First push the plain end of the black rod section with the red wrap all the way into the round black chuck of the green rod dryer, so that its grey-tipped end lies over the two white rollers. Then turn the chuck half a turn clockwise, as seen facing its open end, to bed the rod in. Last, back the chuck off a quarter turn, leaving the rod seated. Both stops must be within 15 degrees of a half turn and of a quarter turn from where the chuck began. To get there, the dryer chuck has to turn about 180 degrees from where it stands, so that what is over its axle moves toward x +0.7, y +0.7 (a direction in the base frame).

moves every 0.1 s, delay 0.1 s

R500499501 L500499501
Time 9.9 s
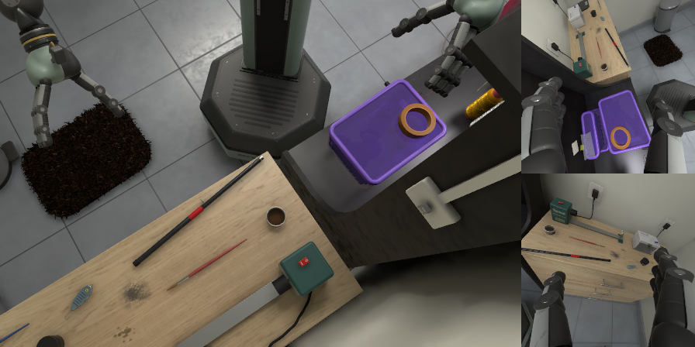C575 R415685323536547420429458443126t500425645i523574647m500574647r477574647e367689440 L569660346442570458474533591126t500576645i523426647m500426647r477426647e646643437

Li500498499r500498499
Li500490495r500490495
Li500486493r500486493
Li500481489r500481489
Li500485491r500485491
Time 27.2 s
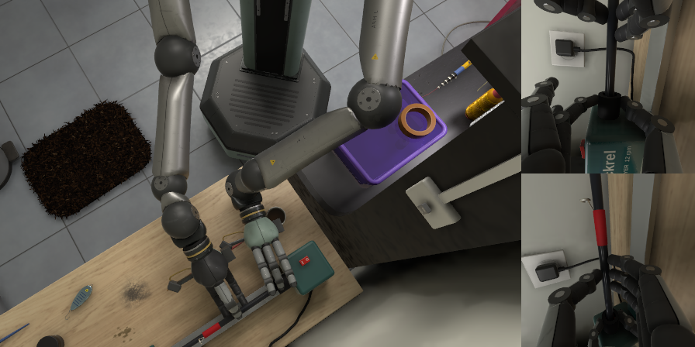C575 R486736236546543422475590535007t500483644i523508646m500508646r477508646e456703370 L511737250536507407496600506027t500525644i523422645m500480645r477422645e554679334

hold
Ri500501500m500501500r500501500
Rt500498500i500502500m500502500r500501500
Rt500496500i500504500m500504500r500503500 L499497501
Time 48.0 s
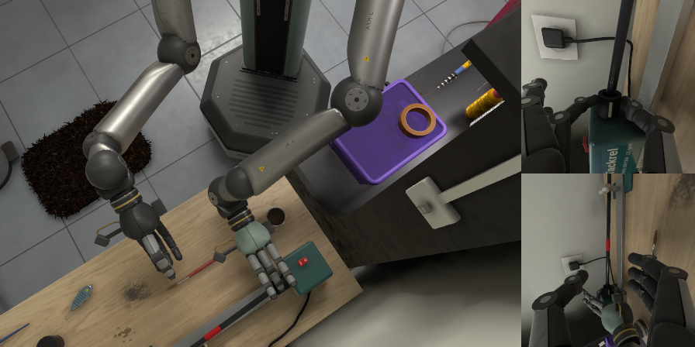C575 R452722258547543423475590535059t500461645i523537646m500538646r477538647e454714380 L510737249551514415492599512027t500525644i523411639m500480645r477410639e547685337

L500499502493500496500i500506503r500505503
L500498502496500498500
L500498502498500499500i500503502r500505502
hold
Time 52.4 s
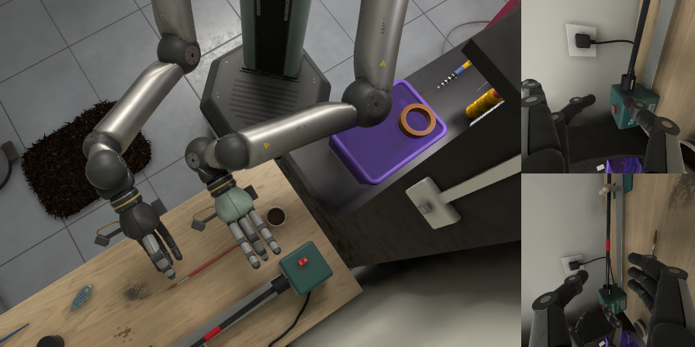C575 R452722258547543423475590535059t500461645i523537646m500538646r477538647e454714380 L501717264549531419483595527044t500533645i523402634m500472646r477399630e554691339

R506497497499497502500t500503500m500499500 L511477482522500514500
R513494493498494505500t500509499i500496500m500496500r500496500 L510481482522500514500
R522489487497491508500t500502500i500497500m500497500r500498500 L510487482521499514500
R529487483497489509500t500504500i500495500m500495500r500495500 L510491484521499513500
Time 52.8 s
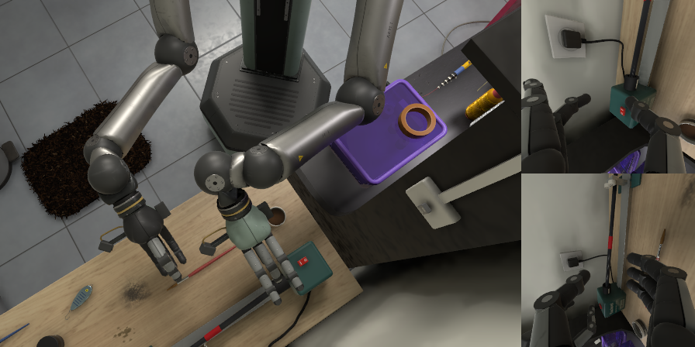C575 R456720256550544425468590531052t500465644i523535646m500535646r477535647e453713378 L506709256539566436465575556051t500535645i523404635m500466646r477398629e552696342

R533486481498491506500t500504500i500495500m500495500r500495500 L509495486521499513500i500496497
R534486481500494503500m500495500r500495500 L508499487521499514500
R534486482502498499500t500504500i500496500m500495500r500495500 L508503490521500514500e482467488
R532487483503502496500t500504500i500496500m500495500r500495500 L506505493520500513500i500496496
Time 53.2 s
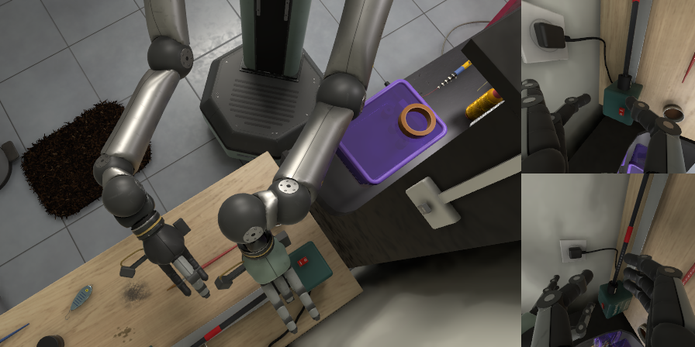C575 R471715247555547431458587526044t500469644i523531646m500530646r477530647e451704371 L509708250523590463451544575052t500535645i523402633m500466646r477398629e541690341

R525490487503503496500t500504500i500496500m500495500r500495500 L503506496516500510500i500496496
R518492491502502497500t500504500i500496500m500496500r500496500 L502504499511500507500
R508495496501502498500i500499500m500499500r500498500 L502502501505500504500i500497498
Rt500511497i500495499m500495499r500494499
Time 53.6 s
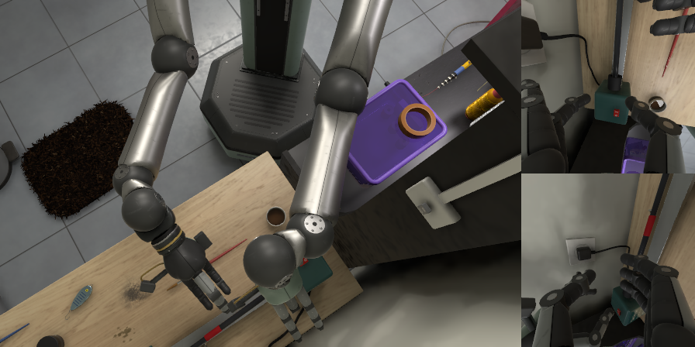C575 R481712241555547431464588531034t500473644i523526646m500525646r477525647e455699367 L510711248510598484447519583052t500535645i523401632m500466646r477398629e538677336

Rt500501500i500498500m500499500r500499500 L500498502i500496497
Rt500505499i500497499m500497499r500497499 Li500498498
Rt500497502i500500501m500501501r500502501
R500499502 Li500499499
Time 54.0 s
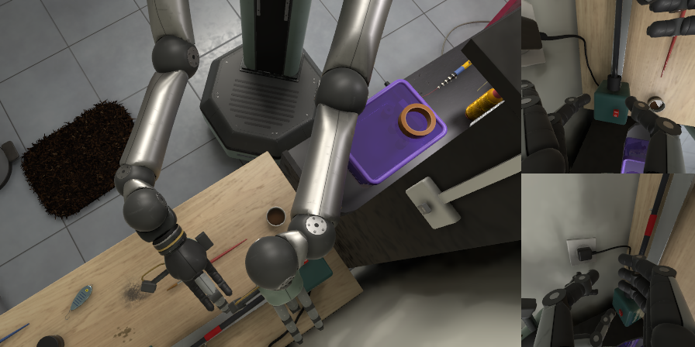C575 R481711241555547431465588531027t500478644i523523646m500522646r477522646e456698367 L510711248510598484447519583052t500535645i523399630m500466646r477398629e538676336

Rt500497501
Rr500501500 L500499503i500497497
hold
hold
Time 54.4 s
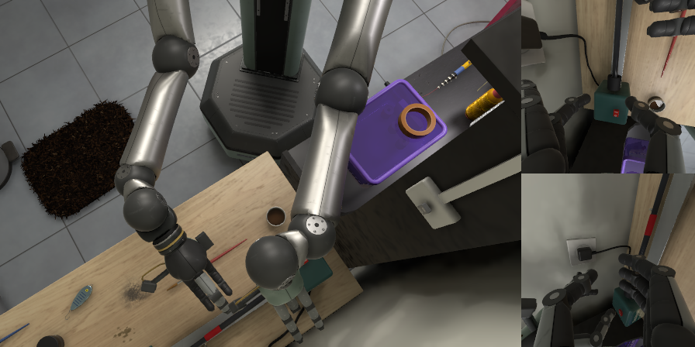C575 R481711241555547431465588531031t500475645i523524647m500524647r477524647e456699367 L510711248510598484447519583052t500535645i523399631m500466646r477398629e538677336

Li500497497
hold
R500501502 L501501502
R499506502e494504497 L501506502e501504499
R499514501e494512497 L500514502e501512499
R499521501e496517498 L499521502e501517499
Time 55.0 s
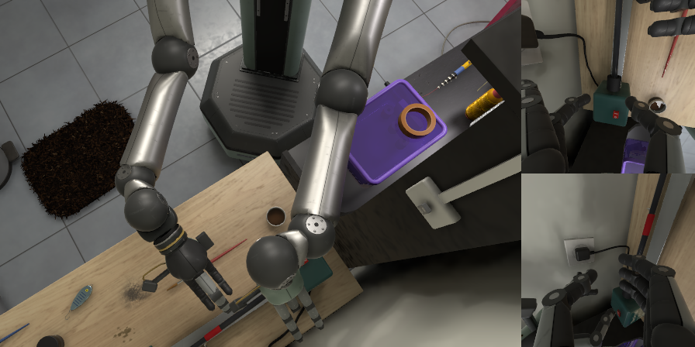C575 R481714241555547431464588531031t500475645i523524647m500524647r477524647e455700367 L511714248510598484447519583052t500535645i523400631m500466646r477398629e538678336

R500523501e497518499 L500524502e501518499
R500521502e498517498 L501521502e501517499
R500518502e498516498 L500518502e501515498
R500516502e498515497 L500516503e500514498
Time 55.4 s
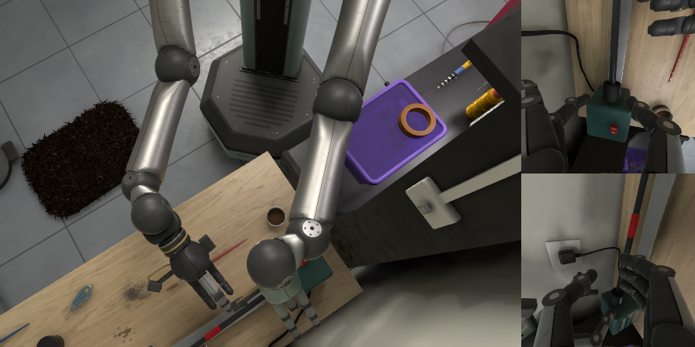C575 R481725241555547431464588531031t500475645i523524647m500524647r477524647e455711368 L511725248510598484447519583052t500535645i523400631m500466646r477398629e539690336

R500517501e497516497 L500517503e501515498
R500518501e497517497 L500518502e501515498
R499518502e498517498 L500518502e500516498
R500513502e499515497 L500513502e500513498
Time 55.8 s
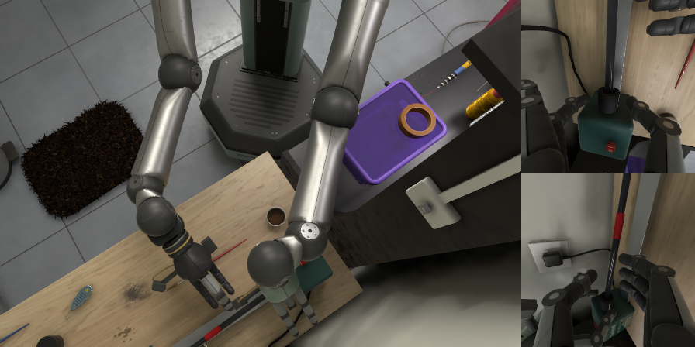C575 R481733241555547431465588531031t500475645i523524647m500524647r477524647e454717367 L511733248510598484447519583052t500535645i523400631m500466646r477398629e539696336

Re499508497 Le500506497
R500499501
hold
hold
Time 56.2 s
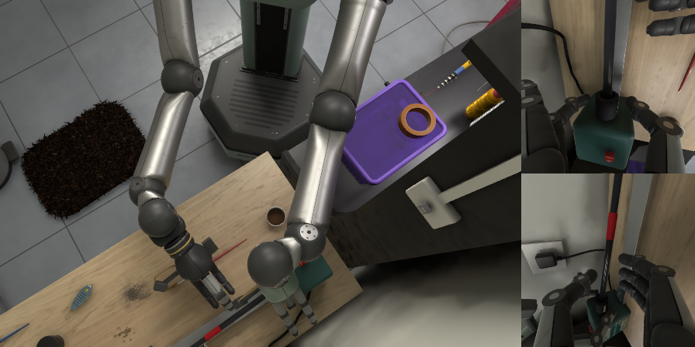C575 R481735241555546431465588531031t500475645i523524647m500524647r477524647e455722367 L511735248510598484447519583052t500535645i523400631m500466646r477398629e538701336

hold
Lt500499500i500498498m500501500
Lt500495500m500505500
Lt500492500m500508500
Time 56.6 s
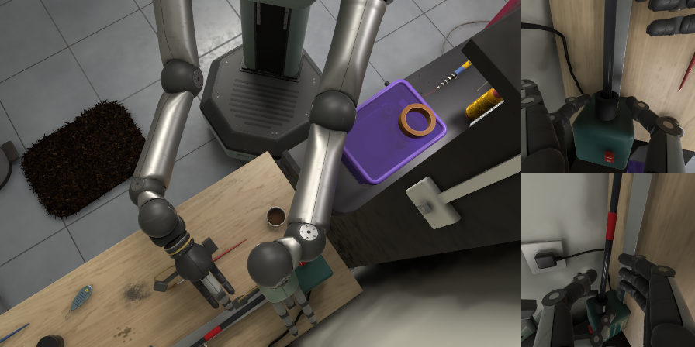C575 R481735241555547431465588531031t500475645i523524647m500524647r477524647e455722367 L511735248510598484447519583051t500535645i523400631m500466646r477398629e538701336

Lt500489500m500510500
Lt500488500m500511500
Lt500497499m500505499
Lt500491497i500499499m500516495r500504503
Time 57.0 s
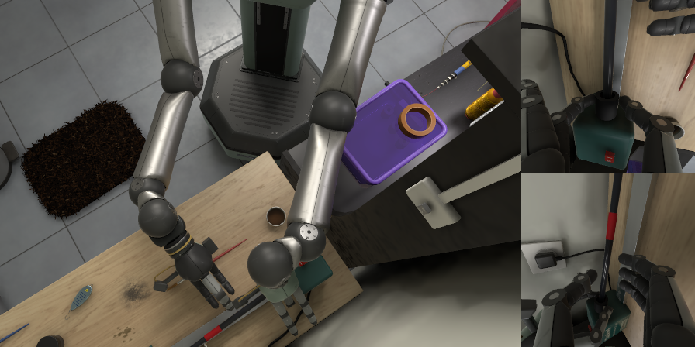C575 R481735241555547431465588531031t500475645i523524647m500524647r477524647e455722367 L511735248510598484447519583031t500524645i523400632m500475647r477398629e538701336

Lt500482492i500502502m500531486r500506505
Lt500475488i500505504m500540478r500506505
L499499503496500497500t500476489i500506505m500539479r500506505
L499498503491500494500t500474489i500506505m500541478r500506505
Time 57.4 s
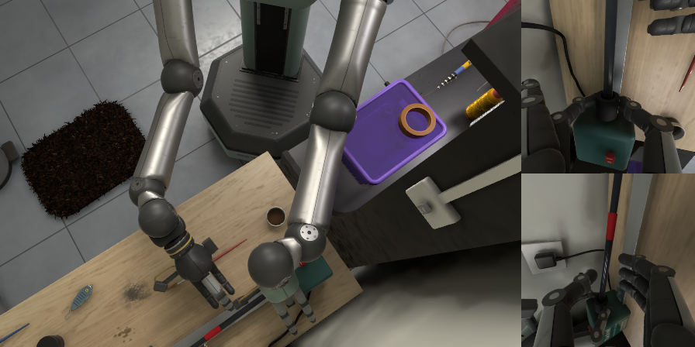C575 R481735241555547431464588531031t500475645i523524647m500524647r477524647e455722367 L511735248510598483447520582027t500522643i523404635m500478646r477403634e538701336

L500498503486500491500i500505504r500507505
L500498504481500488500r500507504
L499499504477501487500i500502501m500540479r500505503
L499499504477501488500i500501501r500506503
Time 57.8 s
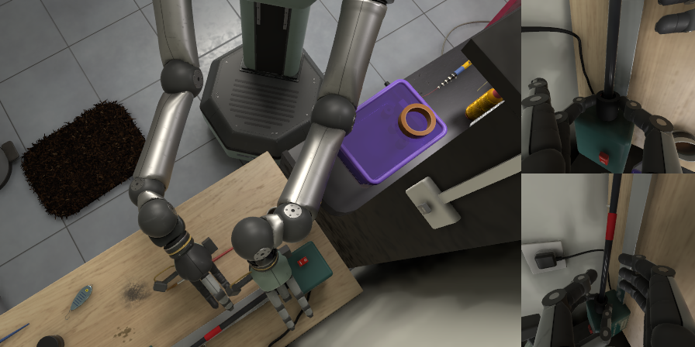C575 R480735241555547431465588531031t500475645i523524647m500524647r477524647e455722367 L510735248525588460452547574027t500523644i523410639m500478646r477412640e541712339

L499499504477502489500t500473488i500502501r500507504
L499499504477504490500i500503502
L499498504477505490500r500505502
L499498504477506490500
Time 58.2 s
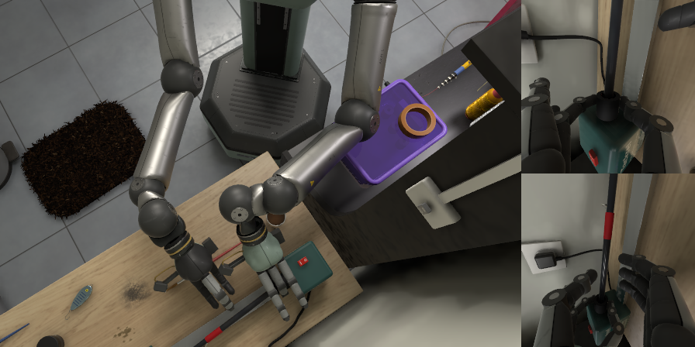C575 R481735241555547431465588531031t500475645i523524647m500524647r477524647e455722367 L510736249535564431465577554027t500523644i523413641m500478646r477418644e556718341

L499499504478506490500r500503501
L498499504479506490500
L498500503480505489500
L499500503479504487500
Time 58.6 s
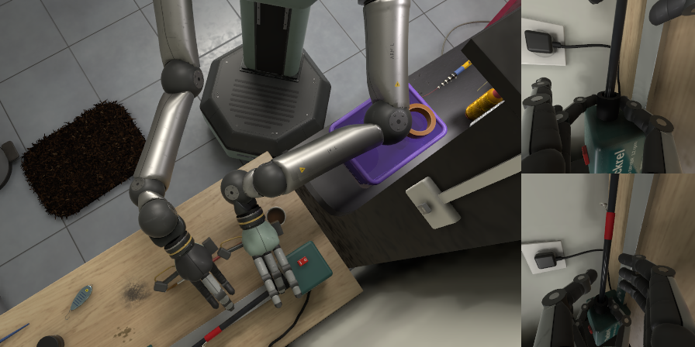C575 R481735241555547431464588531031t500475645i523524647m500524647r477524647e455722367 L510737249536532412482595527027t500523644i523414642m500479646r477422645e569707335

L499500503482503489500
L499499502487502492500
L499498502493501495500
L499497502497500498500
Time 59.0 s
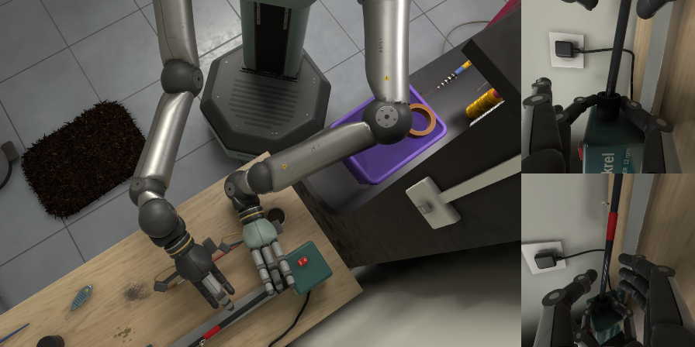C575 R481735241555547431465588531031t500475645i523524647m500524647r477524647e455722367 L510737249535504407497600504027t500523644i523414642m500479646r477422645e564694331

hold
hold
R502501500502501498500
R506503497504503495500t500501500i500499500m500499500r500499500
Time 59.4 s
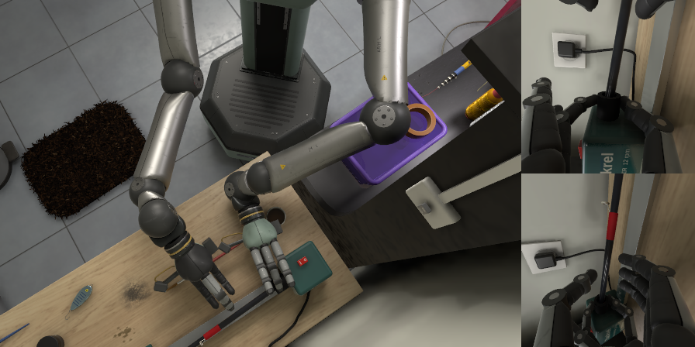C575 R481735241555547431465588532031t500475645i523524647m500524647r477524647e455722367 L510737249536503407498600503027t500524644i523414642m500480646r477422645e564694331

R509505493505506493500
R510506491506507492500 Lm500537480
R509506492505505493500
R507504494503503496500
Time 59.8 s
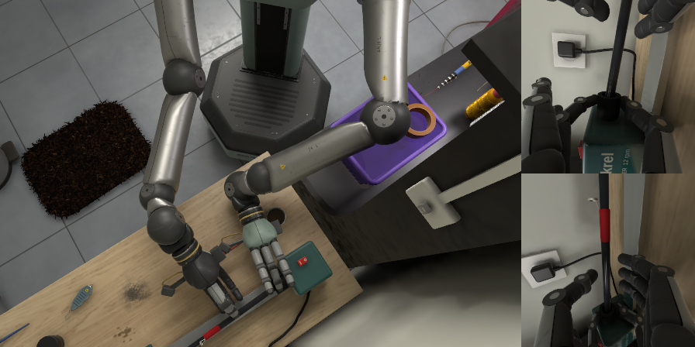C575 R485738237554547430477588541030t500475645i523523647m500523647r477523647e456719366 L510737249536503407498600503027t500524644i523414642m500480646r477422645e564694331

R504502497502502498500
R502501499
R501500500
hold
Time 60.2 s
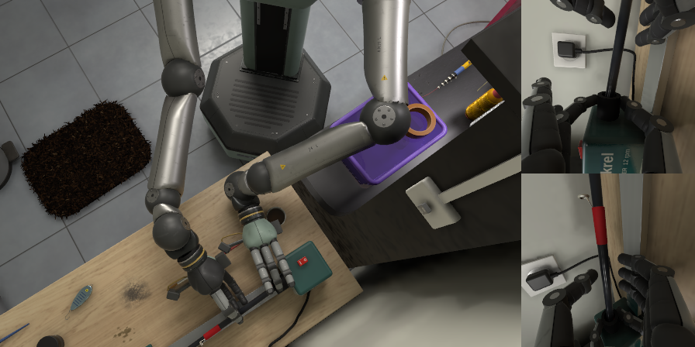C575 R487740234554547430481588544030t500475645i523523647m500523647r477523647e456716364 L510737249536503407498600503027t500524644i523414642m500480646r477422645e564694331

hold
Rt500501500i500498500m500498500r500498500
Rt500505500i500495500m500494500r500495500
Ri500495500r500495500
Rt500505500i500495500m500494500r500494500
Rt500505500i500495500m500494500r500494500
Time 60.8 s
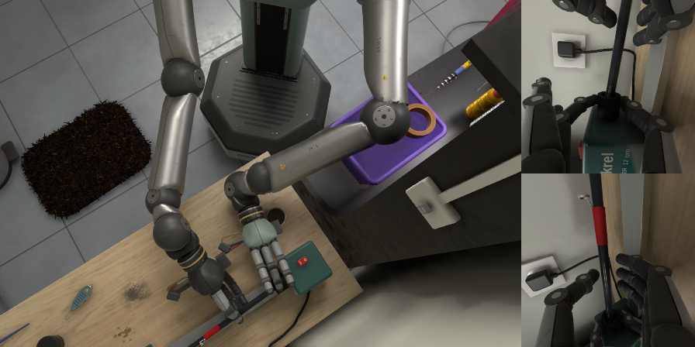C575 R487740234554547430481588544021t500479645i523519647m500518647r477519647e456716364 L510737249536503407498600503027t500524644i523414642m500480646r477422645e564694331

Rt500505500i500495500m500494500r500494500
Rt500502500i500495500m500494500r500494500
Rt500499500i500495500m500494500r500494500
Ri500495500m500494500r500494500
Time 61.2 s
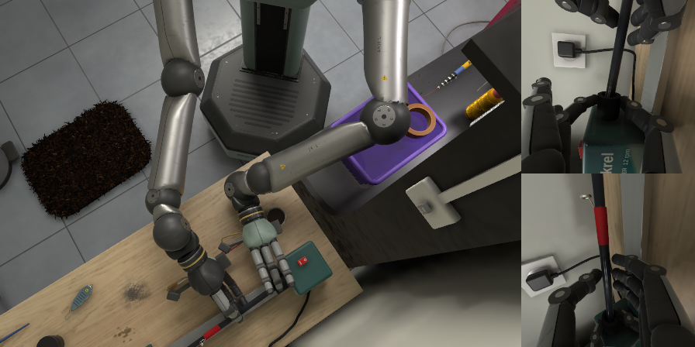C575 R487740234554547430481588544012t500482645i523513647m500512647r477512647e456716364 L510737249536503407498600503027t500524644i523414642m500480646r477422645e564694331

Ri500495500m500499500r500499500
Ri500494500m500501499r500500499
Ri500494500
Rt500512495i500495497m500492497r500492497
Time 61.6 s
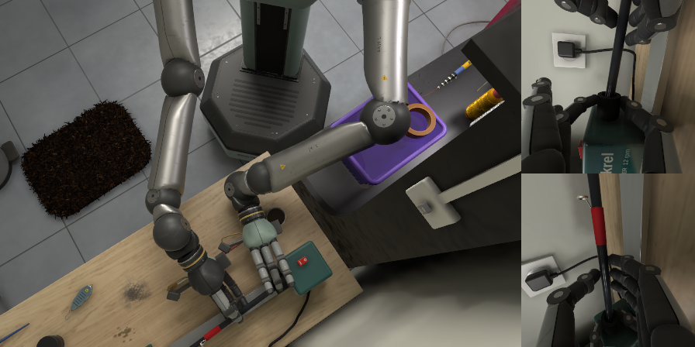C575 R487740234554547430481588544012t500480645i523509647m500510647r477510647e456716364 L510737249536503407498600503027t500524644i523414642m500480646r477422645e564694331

Rt500523490i500490494m500486495r500487495
Rt500530484i500486492m500483493r500484493
Rt500529485
hold
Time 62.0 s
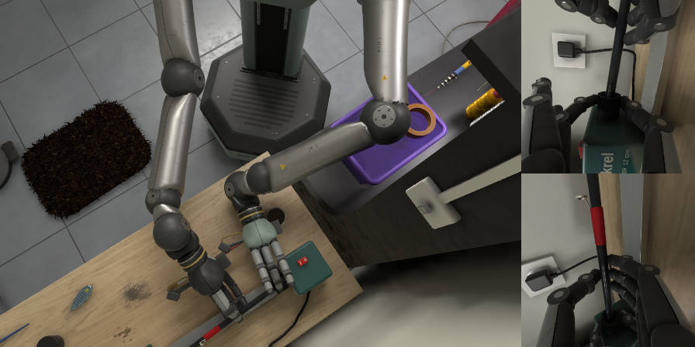C575 R487740234554547430481588544008t500482644i523508646m500508646r477508646e456716364 L510737249536503407498600503027t500524644i523414642m500480646r477422645e564694331

hold
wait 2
R499498501
hold
hold
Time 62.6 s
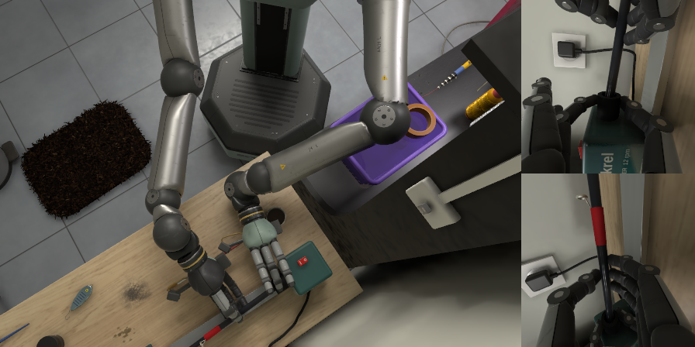C575 R487740234554547430481588544008t500482644i523508646m500508646r477508646e456715364 L510737249536503407498600503027t500524644i523414642m500480646r477422645e564694331

hold
R498499500
R496499498500499500500
R495499496500498500500
R494499495500498500500 L500498502500500499500
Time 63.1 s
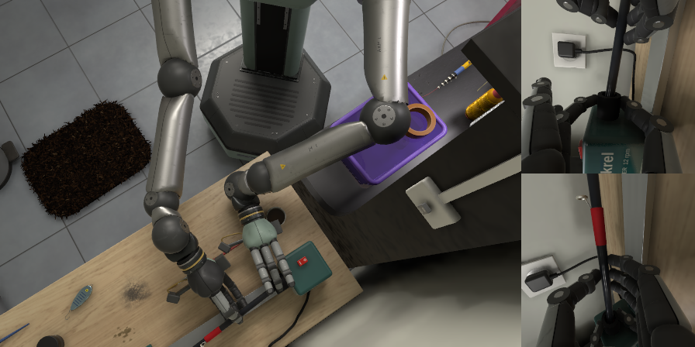C575 R487740233556547431480588543008t500482644i523508646m500508646r477508646e455714363 L510737249536503407498600503027t500524644i523414642m500480646r477422645e563694331

R493499495499499500500t500527486r500484493
R492499495499499501500
R492497496498499502500 L502498503
R492495497498500503500 Lm500538478
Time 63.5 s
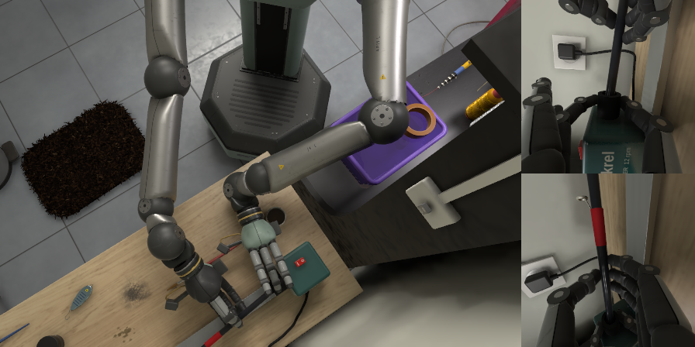C575 R486740231558547433477588541008t500482644i523507646m500508646r477508646e450706359 L509737249535503407498600503027t500524645i523414642m500480646r477422645e563694331

R490493498497502504500
R493492500496501505500
R498492503496501505500
R497491503496502505500
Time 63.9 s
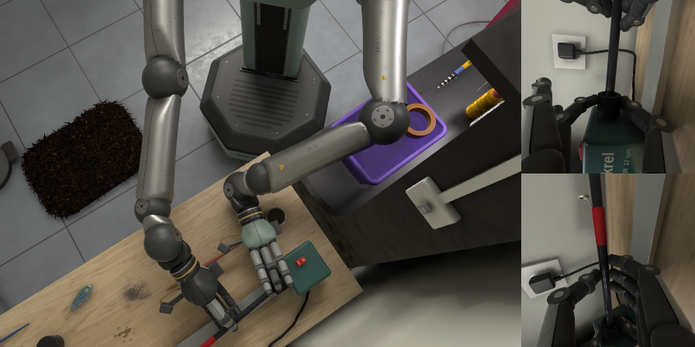C575 R483738229554547430471588537008t500482644i523508646m500508646r477508646e450707359 L510737249536503407498600503027t500524644i523414642m500480645r477422645e563694331

R496493503497503504500
R493494502497504503500
R492495502498504502500
R491496502499505502500
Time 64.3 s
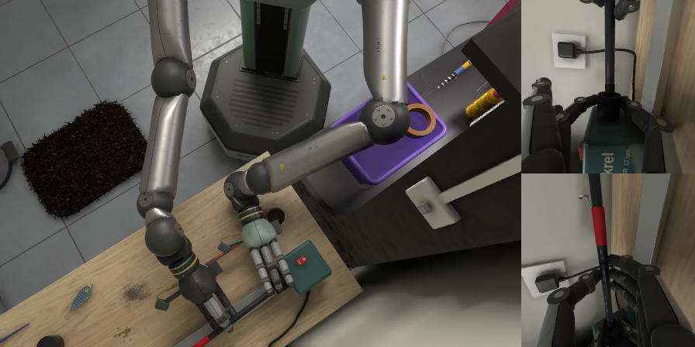C575 R481736229549547426468588535008t500482644i523508646m500508646r477508646e452711361 L510737249536503407498600503027t500524644i523414642m500480645r477422645e563694331

R492496502499504502500
R495498503499503500500
R498499503500502499500
R501501504501501498500
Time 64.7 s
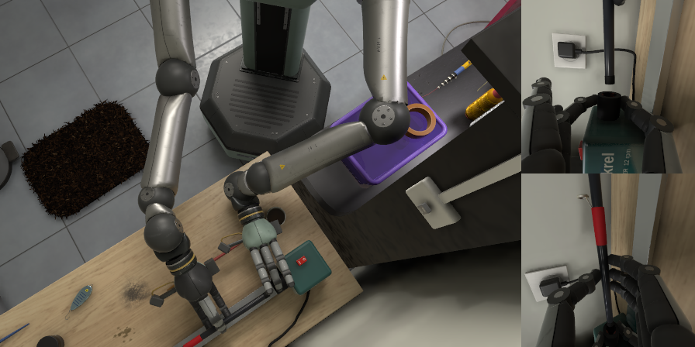C575 R478735229544547423469588536008t500482644i523508646m500508646r477508646e454716363 L510737249536503407498600503027t500524644i523414642m500480645r477422645e563694331

R503501504501500498500
R504502505502500498500
R504501505502500498500
R503500504501500498500
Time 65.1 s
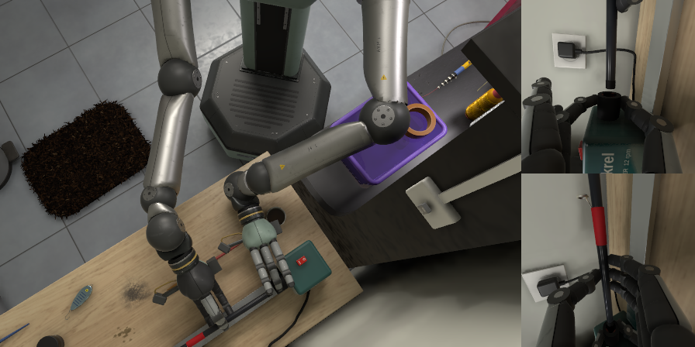C575 R480737231545547425472588539008t500482644i523508646m500508646r477508646e455716364 L510737249536503407498600503027t500524644i523414642m500480645r477422645e563694331

hold
hold
R500499502
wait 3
R501498503
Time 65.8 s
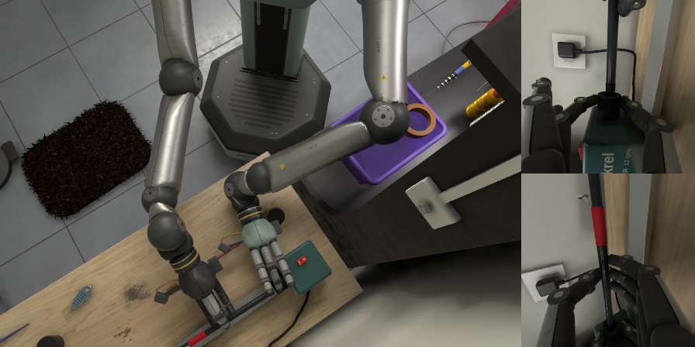C575 R480737231546547425473588539008t500482644i523508646m500508646r477508646e455716364 L510737249536503407498600503027t500524644i523414642m500480645r477422645e563694331

R502498505500499500500
R503498505
R502499504e496499499
R503499504
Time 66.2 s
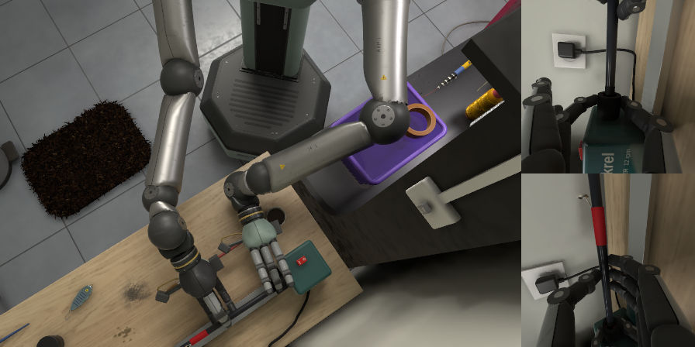C575 R481737232547547425473588539008t500482644i523508646m500508646r477508646e455717364 L510737249536503407498600503027t500524644i523414642m500480645r477422645e563694331

R504499504
hold
hold
hold
R500499502
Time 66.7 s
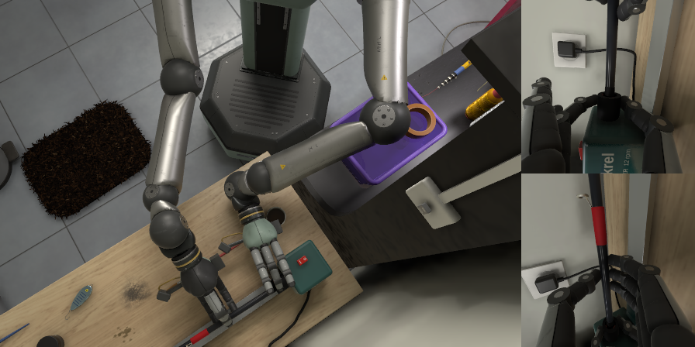C575 R481737232546547425473588539008t500482644i523508646m500508646r477508646e455718365 L510737250536503407498600503027t500524644i523414642m500480645r477422645e564694331

R497499500
hold
hold
R500499502
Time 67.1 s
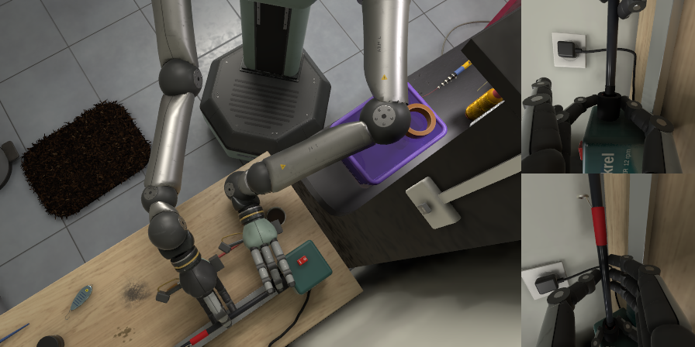C575 R481737232547547425473588539008t500482644i523508646m500508646r477508646e455717364 L510737250536503407498600503027t500524644i523414642m500480645r477422645e564694331

R501499503
R503498504
R503498504
R503499504
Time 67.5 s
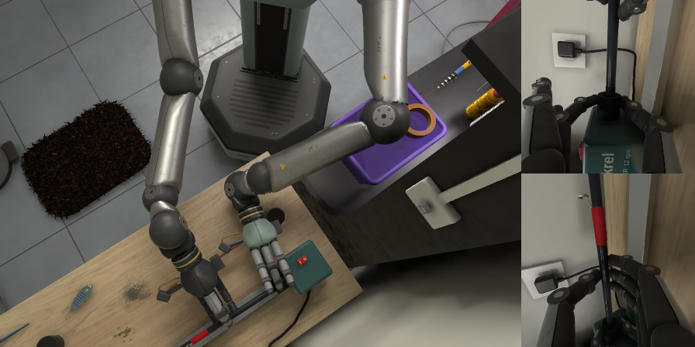C575 R481737232546547425473588539008t500482644i523508646m500508646r477508646e455718365 L510737249536503407498600503027t500524644i523414642m500480645r477422645e563694331

hold
hold
hold
R500499501
R498499499
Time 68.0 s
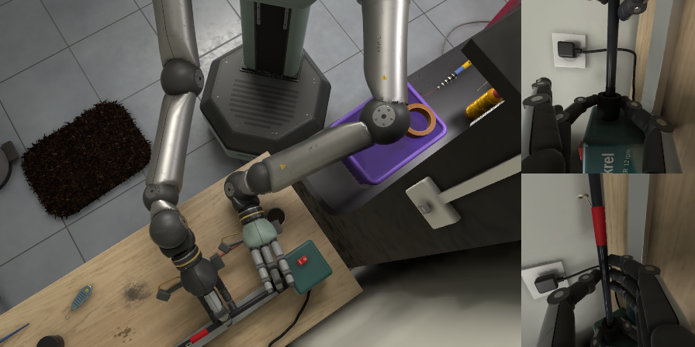C575 R481737232546547425473588539008t500482644i523508646m500508646r477508646e456718365 L510737249536503407498600503027t500524644i523414642m500480645r477422645e563694331

R498498499
hold
R500498502
R501498503
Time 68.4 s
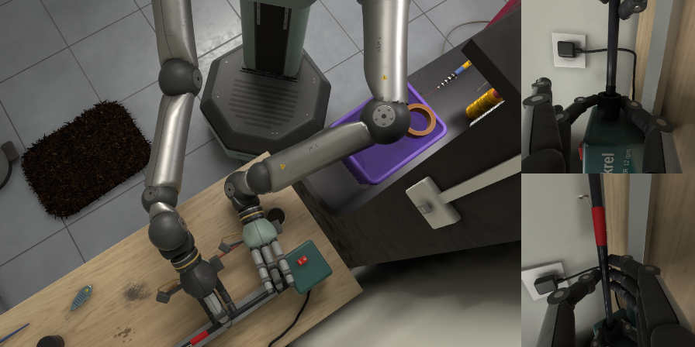C575 R481737231547547425473588539008t500482644i523508646m500508646r477508646e455717364 L510737250536503407498600503027t500524644i523414642m500480645r477422645e564694331

R503498504
R503499505m500484493r500483492
hold
hold
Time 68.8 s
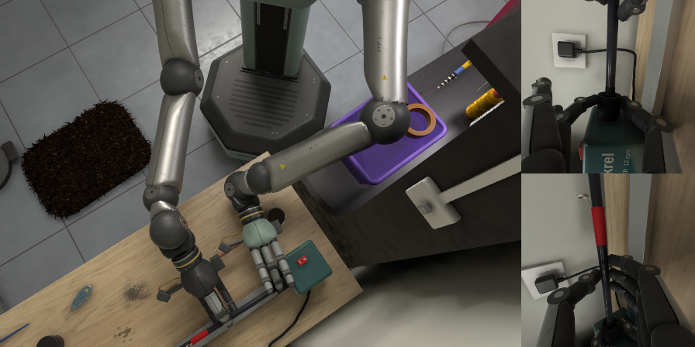C575 R481737232546547425473588539008t500482644i523508646m500508646r477507646e456718365 L510737249536503407498600503027t500524644i523414642m500480645r477422645e563694331

hold
R501498501
R498498499
R498498499
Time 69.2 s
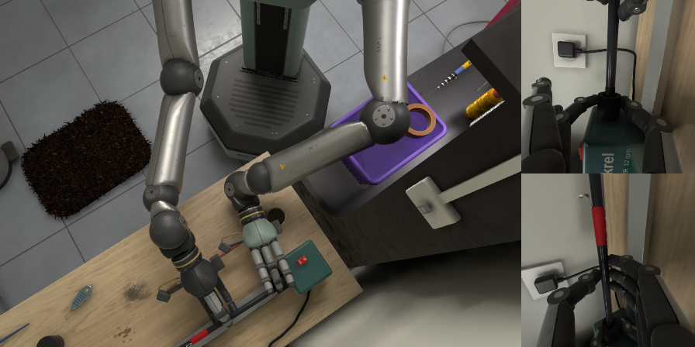C575 R481737232547547425473588539008t500482644i523508646m500508646r477508646e455718365 L510737249536503407498600503027t500524644i523414642m500480645r477422645e564694331

hold
R500498502
R501499504
R503499504
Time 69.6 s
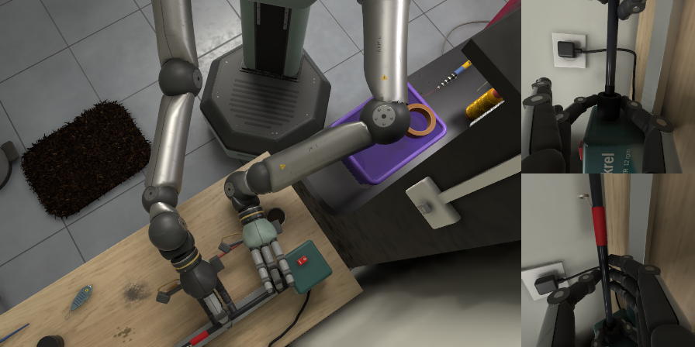C575 R481737231547547425473588539008t500482644i523508646m500508646r477507646e455717364 L510737249536503407498600503027t500524644i523414642m500480645r477422645e563694331

R503498504
hold
hold
hold
R500499502
